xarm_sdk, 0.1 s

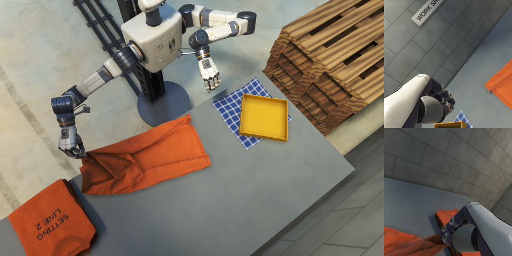R 332 -664 1032, 41 -7 -91, 63 -70 34, 0, tips 15 45 124, 24 49 125, 4 51 128, -13 47 122, -27 49 110. L 499 -58 1081, 40 -7 -91, -79 49 -38, 0, tips 15 -49 122, 22 -57 126, 4 -49 124, -12 -53 122, -28 -55 109. Base. Camera 864 -555 2006, -28 29 -91, 70 71 2
right.set_servo_cartesian([331.8, -664.1, 1032.1, 159.5, -14.1, 47.4])
right.set_gripper_position(0)
right.move_thumb(15.4, 44.7, 123.8)
right.move_index(23.7, 48.9, 125.2)
right.move_middle(3.8, 50.8, 127.7)
right.move_ring(-12.8, 47.1, 122.0)
right.move_little(-27.1, 48.9, 109.6)
left.set_servo_cartesian([498.6, -58.4, 1081.4, -157.3, 8.3, -118.2])
left.set_gripper_position(0)
left.move_thumb(15.1, -49.4, 122.3)
left.move_index(21.7, -56.6, 125.8)
left.move_middle(4.1, -49.3, 124.4)
left.move_ring(-12.5, -52.8, 122.0)
left.move_little(-27.8, -54.5, 109.3)
base.move(0.0, 0.0, 0.0)

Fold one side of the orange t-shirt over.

right.set_servo_cartesian([331.7, -664.3, 1032.2, 159.5, -14.1, 47.4])
right.move_thumb(17.3, 59.5, 117.6)
right.move_index(20.2, 37.8, 120.9)
right.move_middle(4.7, 41.0, 122.5)
right.move_ring(-12.7, 47.0, 121.9)
right.move_little(-27.5, 49.2, 109.6)
left.set_servo_cartesian([491.2, -68.2, 1057.1, -159.8, 7.3, -117.6])
left.set_gripper_position(227)
left.move_thumb(15.1, -21.4, 124.3)
left.move_index(21.7, -70.6, 125.8)
left.move_middle(4.1, -68.3, 125.4)
left.move_ring(-12.5, -68.8, 122.0)
left.move_little(-27.8, -70.5, 109.3)
